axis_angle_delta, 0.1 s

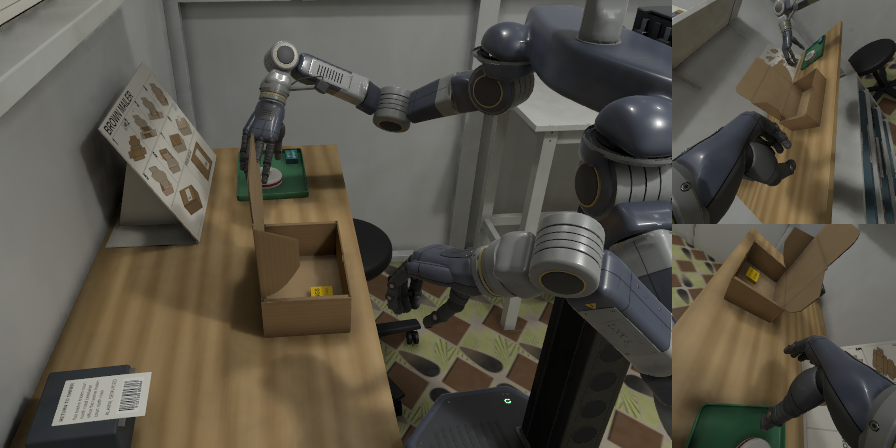R 548 -313 107, 7 -3 -100, 38 93 0, 96, tips 15 -12 123, 21 104 125, 4 107 125, -13 107 122, -28 103 103. L 384 284 173, 28 -13 -95, -48 84 -26, 17, tips 15 -31 124, 21 -63 125, 4 -64 125, -13 -64 122, -28 -66 109. Base. Camera 595 849 678, -14 -84 -53, -99 16 0

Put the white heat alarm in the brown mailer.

right position: 1.0 -4.1 -1.1; rotation: -0.15 -0.26 -0.95 1.6; thumb: 0.0 0.0 0.0; index: 0.0 0.2 0.0; middle: 0.0 0.0 0.0; ring: 0.0 0.0 0.0; little: 0.0 0.1 0.0
left position: -0.1 0.0 0.0; gripper: 1.8; thumb: 0.0 0.1 0.0; index: 0.0 0.0 0.0; middle: 0.0 0.1 0.0; ring: 0.0 0.0 0.0; little: 0.0 0.0 0.0
base: 0.0 0.0 0.0
